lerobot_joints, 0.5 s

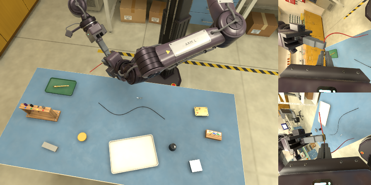R joints 92 7 -108 73 -27 27 -9, 520 204 316, -9 74 -66, -3 -67 -74, 1. L joints 53 61 -55 80 -64 39 124, 546 225 308, 13 -86 -49, -19 47 -86, 6. Torso joints 879. Camera 719 678 895, -30 -38 -88, -81 59 2
{"right_j1.pos": 92.4, "right_j2.pos": 6.7, "right_j3.pos": -108.1, "right_j4.pos": 73.2, "right_j5.pos": -26.6, "right_j6.pos": 26.6, "right_j7.pos": -8.7, "right_grip.pos": 1, "left_j1.pos": 53.3, "left_j2.pos": 60.6, "left_j3.pos": -55.3, "left_j4.pos": 79.6, "left_j5.pos": -63.8, "left_j6.pos": 38.7, "left_j7.pos": 124.0, "left_grip.pos": 5, "t1.pos": 879.0}

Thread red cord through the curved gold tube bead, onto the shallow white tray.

{"right_j1.pos": 92.4, "right_j2.pos": 6.7, "right_j3.pos": -108.1, "right_j4.pos": 73.2, "right_j5.pos": -26.6, "right_j6.pos": 26.6, "right_j7.pos": -8.7, "right_grip.pos": 0, "left_j1.pos": 53.3, "left_j2.pos": 60.6, "left_j3.pos": -55.3, "left_j4.pos": 79.6, "left_j5.pos": -63.8, "left_j6.pos": 38.7, "left_j7.pos": 123.9, "left_grip.pos": 5, "t1.pos": 879.0}
